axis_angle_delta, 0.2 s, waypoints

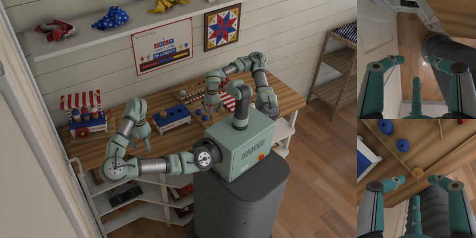R 380 -169 141, 1 -1 -100, -97 -22 0, 56, tips 0 -36 147, 31 18 147, -31 18 147. L 304 336 280, 0 0 -100, 42 -91 0, 60, tips 0 38 147, 33 -18 146, -33 -19 147. Base. Camera -633 796 1395, 59 -43 -68, -62 -79 -4

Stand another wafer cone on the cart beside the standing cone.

right position: -0.3 -0.2 -0.4; rotation: 0.13 0.81 -0.57 0.3; gripper: 5.6; thumb: 0.0 0.0 0.0; index: 0.0 0.0 0.0; middle: 0.0 0.0 0.0
left position: 0.0 0.1 0.0; rotation: 0.30 0.25 -0.92 0.7; gripper: 6.0; thumb: 0.0 0.0 -0.1; index: 0.1 -0.1 0.1; middle: 0.0 0.0 0.0
base: 0.0 0.0 0.0
